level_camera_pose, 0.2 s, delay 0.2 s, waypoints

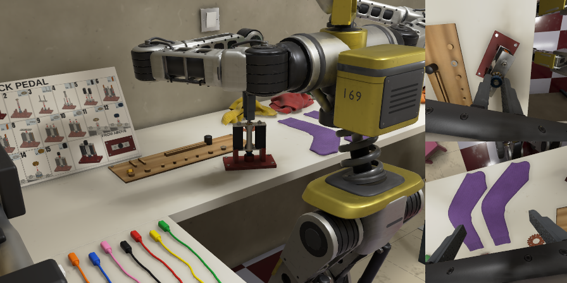R 383 295 1378, 0 100 0, -82 0 -57, 110. L 93 372 1188, 0 100 0, 29 0 -96, 19. Base. Camera 1347, -1 36 93, 100 3 0
R596574595500600500418500443110 L523593547500600500529500404019 B500500500

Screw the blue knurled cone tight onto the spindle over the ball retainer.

L523594547501600500528500404000
